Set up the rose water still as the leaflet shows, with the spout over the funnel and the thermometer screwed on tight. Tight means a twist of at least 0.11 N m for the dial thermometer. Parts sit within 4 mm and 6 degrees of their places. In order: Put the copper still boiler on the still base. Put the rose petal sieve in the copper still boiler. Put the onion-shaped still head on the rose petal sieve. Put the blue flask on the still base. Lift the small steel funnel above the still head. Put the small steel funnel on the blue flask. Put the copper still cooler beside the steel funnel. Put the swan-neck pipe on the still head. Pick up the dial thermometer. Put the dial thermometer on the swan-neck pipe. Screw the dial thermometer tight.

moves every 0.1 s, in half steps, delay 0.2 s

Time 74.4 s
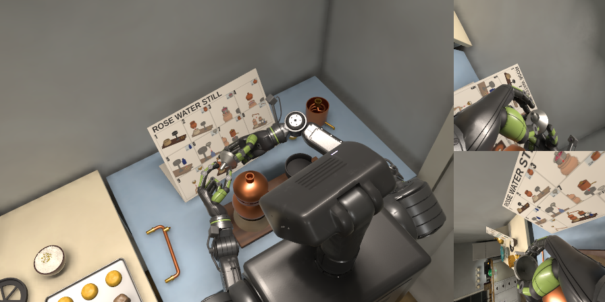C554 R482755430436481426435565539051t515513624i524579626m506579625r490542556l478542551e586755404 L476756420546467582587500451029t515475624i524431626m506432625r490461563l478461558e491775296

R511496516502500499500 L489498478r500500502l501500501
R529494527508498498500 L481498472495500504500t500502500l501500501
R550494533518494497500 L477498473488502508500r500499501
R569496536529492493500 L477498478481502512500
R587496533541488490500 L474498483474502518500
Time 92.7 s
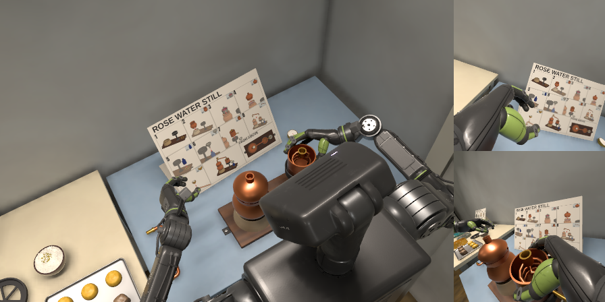C554 R534769434438556445428488568083t515497624i521596625m504594625r487593621l473589609e623754383 L452761410546558567582501443034t515478624i524429626m506429625r490460566l479461560e429755293

Ri500501500r500503500l499507497
Rt500501500r500503500
hold
R504492501t500499500i500501500m500501500r500502500l500502499 L497506497497502503500
R511480507 L493518496491506511500
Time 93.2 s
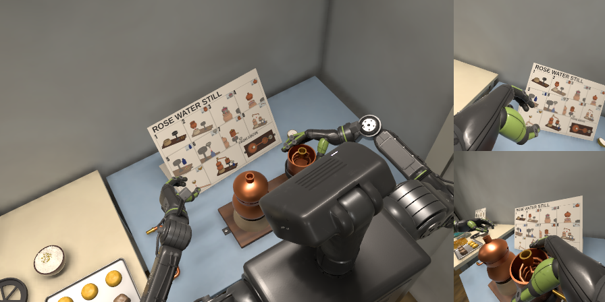C554 R534769434438556445428488568096t515489623i521604625m504605625r488605621l472602603e623754383 L452761410546558567582501443034t515478624i524429626m506429625r490460566l479461560e429755293

R516470512m500501500 L484536496482514522500
R519464513500502500500 L473558493470524534500
R527468513500510500500 L464576486462534541500
R533478507498522501500 L462582476459544544500
R537490497498530499500 L464578469458552542500
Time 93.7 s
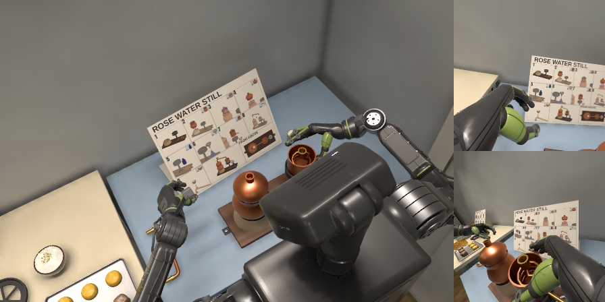C554 R537763437438556445429488569096t515488623i521604625m504606625r488607621l472604602e625752385 L449770409542574553575505434034t515478624i524429626m506429625r490460566l479461560e424750295

R540496494498534499500 L464574465458560540500
R539500492496536499500 L468566464462566534500
R536504489496536499500 L470558461467570529500
R536504487496534499500 L473546460473574521500
R538506487496532499500 L476538461479580515500
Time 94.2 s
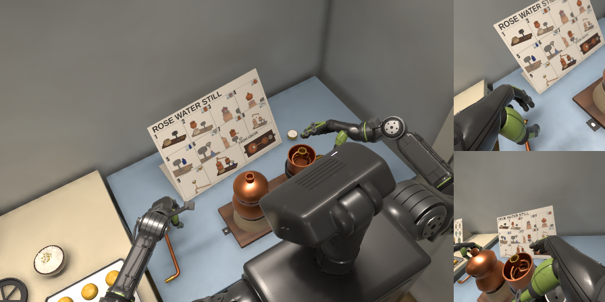C554 R547761438425555463451491587096t515488623i521604625m504606625r488607621l472604602e634749371 L438793399522598502532495405034t515478624i524429626m506429625r490460566l479461560e415737301

R536506487498526499500 L480530466486582508500
R530504489499518498500 L485524469495584504500
R521502494500510500500 L488516474504584499500
L490510480511584495500
L492506486516578491500
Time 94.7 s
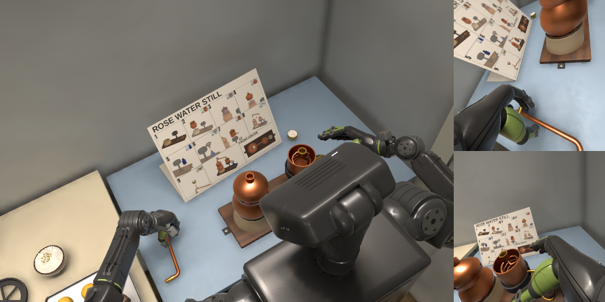C554 R556763436419556483476494597096t515488623i521604625m504606625r488607621l472604602e638749355 L431803388500597478461479410034t515478624i524429626m506429625r490460566l479461560e413732306

L493502492522570489500
L497498497522556489500
L498496499519538492500
L500496500511522495500
hold
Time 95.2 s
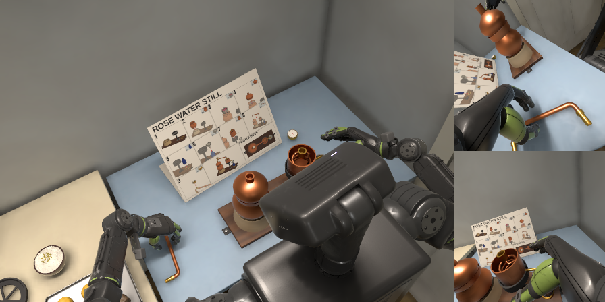C554 R557763436418555484477494597096t515488623i521604625m504606625r488607621l472604602e638749353 L428805386498600495412496453034t515478624i524429626m506429625r490460566l479461560e414735310

hold
hold
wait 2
R501500496
hold
R499498498
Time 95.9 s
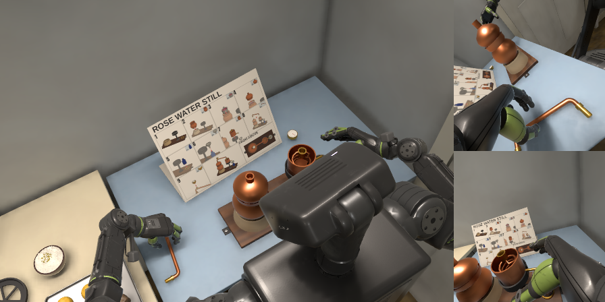C554 R557763436418555484477494597096t515488623i521604625m504606625r488607621l472604602e638749353 L428805386500600500408500462034t515478624i524429626m506429625r490460566l479461560e415736311

hold
hold
R501498498 L501510498502500499500
L505522496
L505530496
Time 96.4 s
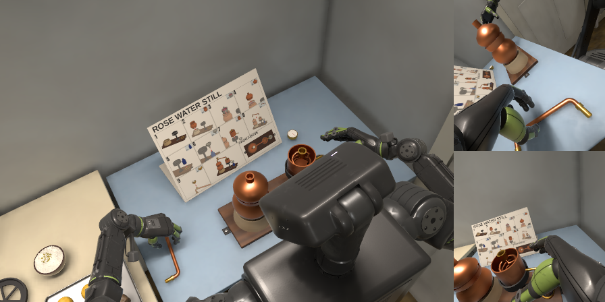C554 R557763436418555484477494597096t515488623i521604625m504606625r488607621l472604602e638749353 L428805386500600500408500462034t515478624i524429626m506429625r490460566l479461560e415736311

L503534497500502500500
L501532498
L501524498
L502510499
hold
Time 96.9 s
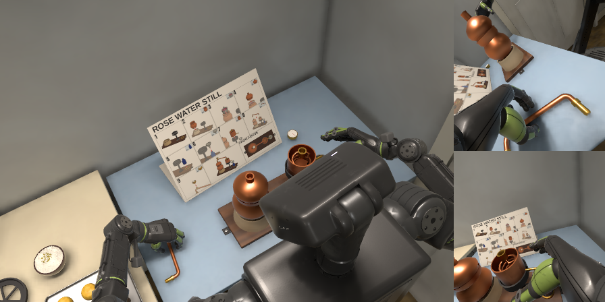C554 R557763436418555484477494597096t515488623i521604625m504606625r488607621l472604602e638749353 L429814386501600500407501462034t515478624i524429626m506429625r490460566l479461560e418739312

hold
Lt500495500i500506500m500505500
hold
L499500498t500495500i500506500
Lt500495500i500506500m500505500
Lt500495500i500506500
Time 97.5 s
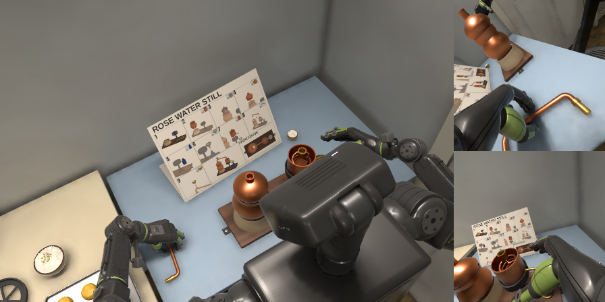C554 R557763436418555484477494597096t515488623i521604625m504606625r488607621l472604602e638749353 L429814386500600500407501462026t515475624i524434626m506433625r490460566l479461560e418740313

Lt500495500i500507500m500505500
Lt500494499i500507499m500505500
Lt500494499i500507499m500505500
Lt500494500i500501500m500505500
Lt500501500m500505500
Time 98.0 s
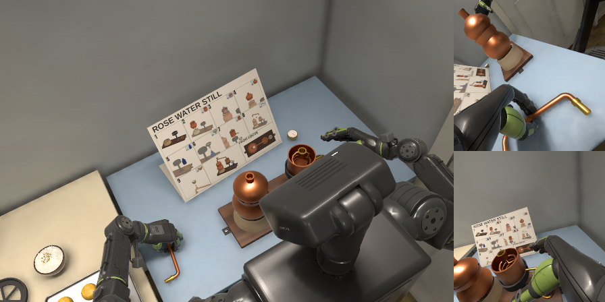C554 R557763435418555484477494597096t515488623i521604625m504606625r488607621l472604602e638749353 L429814386500600500407500462013t515469624i524443626m506440625r490460566l479461560e418740313

Lm500505500
Lt500497499i499502499m500501499
Lt501488497i499506498m500503498r500500499l500500499
Lt501479494i498509497m499506496r500500497l500500497
L499498498t502476492i498511496m499509495
L501490498t502478492r500500497
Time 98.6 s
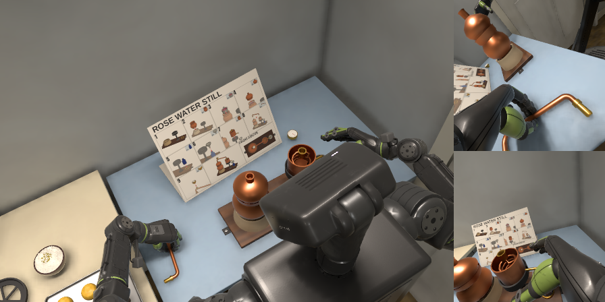C554 R557763436418555484477494597096t515488623i521604625m504606625r488607621l472604602e638749353 L429815386500600500407500462008t515468624i524445625m507444625r490460565l479461559e418740313

L501478498r500500497l501499498
L500464500l501499498e486480494
L500456500r500500497l501499498
L499460498m499510495r500500497l500500498
L501470498
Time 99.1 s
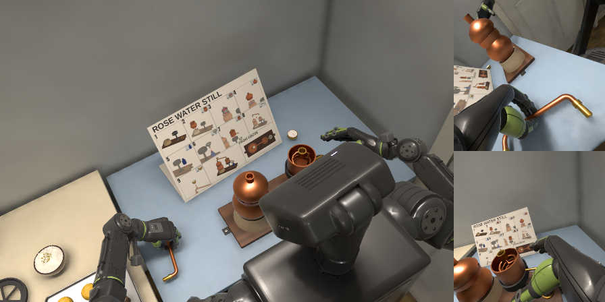C554 R557763436418555484477494597096t515488623i521604625m504606625r488607621l472604602e638749353 L429810386500600500407501462007t515466624i524445625m506444625r490460561l479460555e417738312

Lr500499498l500500498
L499494498
hold
Li497511495r499499499l500499498
L502496499502500499500
L506488500506496498500
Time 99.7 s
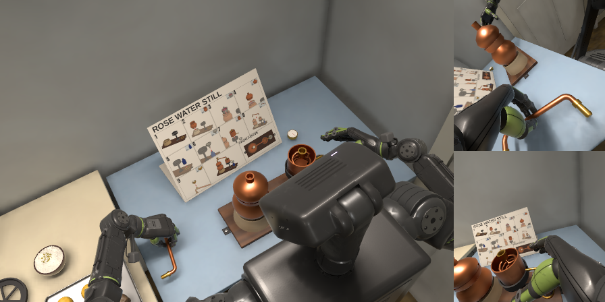C554 R557763436418555484477494597096t515488623i521604625m504606625r488607621l472604602e638749353 L429805386501600500407501462007t515466624i524445625m505444625r491459558l479460552e415735310

L508480500510492497500r500499499
L513472500515488495500
L515468502521484494500
L517466501525482493500
L516466499529478491500
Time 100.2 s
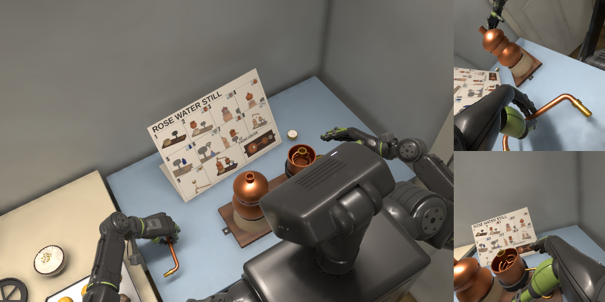C554 R557763436418555484477494597096t515488623i521604625m504606625r488607621l472604602e638749353 L431801387503600508410506458007t515466624i524445625m505444625r490458556l478459551e414735305

L515468500531476491500
L515472500531478491500
L515474500529478491500
L515474500529478491500
L515472502531478491500
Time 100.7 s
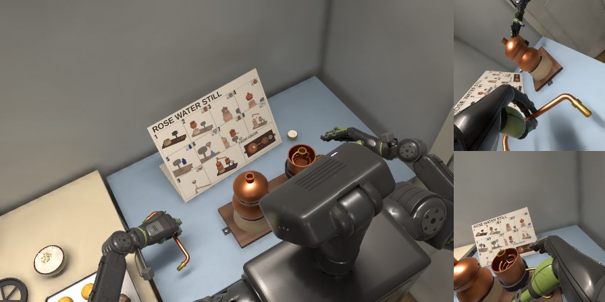C554 R557763435418555484477494597096t515488623i521604625m504606625r488607621l472604602e638749353 L435793388506594534421525444007t515466624i524445625m505444625r490458556l478459551e413734289

L515472502531478491500
L517472501531478491500
L519472501529478493500
L520470503527480494500
L518470503523482493500
